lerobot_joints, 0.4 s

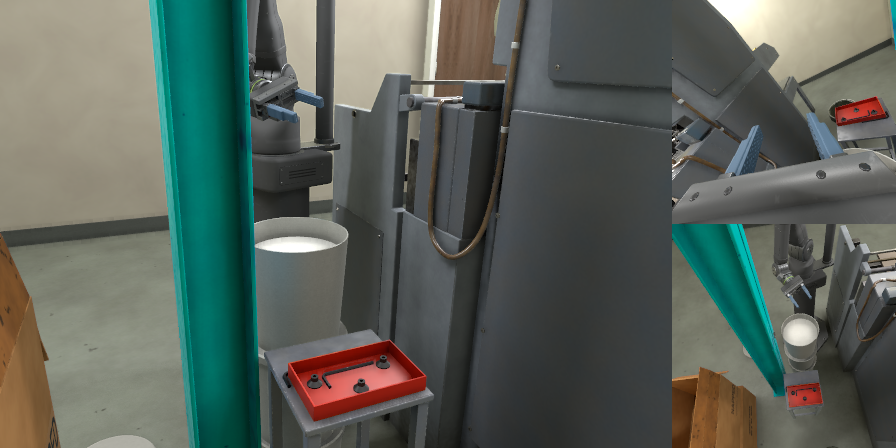R joints -34 20 144 112 74 36, 152 329 387, -15 98 -16, 93 8 -35, 64. Camera 752 1144 481, -61 -73 -32, -77 64 2
{"j1.pos": -34.1, "j2.pos": 20.3, "j3.pos": 143.7, "j4.pos": 112.2, "j5.pos": 74.1, "j6.pos": 36.1, "grip.pos": 58}

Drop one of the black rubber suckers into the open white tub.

{"j1.pos": -45.7, "j2.pos": 27.5, "j3.pos": 133.9, "j4.pos": 119.9, "j5.pos": 59.9, "j6.pos": 32.5, "grip.pos": 17}
